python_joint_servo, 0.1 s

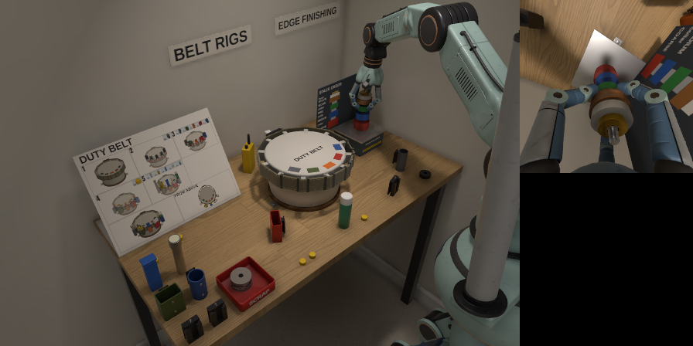R joints 22 48 60 6 62 -27, 603 -240 173, 6 2 -100, 100 5 6, 35, tips 0 -21 145, 22 13 147, -25 16 146. Torso joints 285. Camera -252 790 832, 67 -45 -59, -58 -81 -4
arm.servo_j([0.389, 0.838, 1.051, 0.097, 1.084, -0.474])
arm.gripper.move(0.035)
arm.move_thumb(0.000, -0.021, 0.145)
arm.move_index(0.022, 0.013, 0.147)
arm.move_middle(-0.025, 0.016, 0.146)
torso.move(0.285)

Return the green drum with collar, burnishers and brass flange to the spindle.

arm.servo_j([0.389, 0.838, 1.053, 0.098, 1.082, -0.474])
arm.gripper.move(0.020)
arm.move_thumb(-0.001, -0.017, 0.144)
arm.move_index(0.007, 0.008, 0.141)
arm.move_middle(-0.009, 0.010, 0.140)
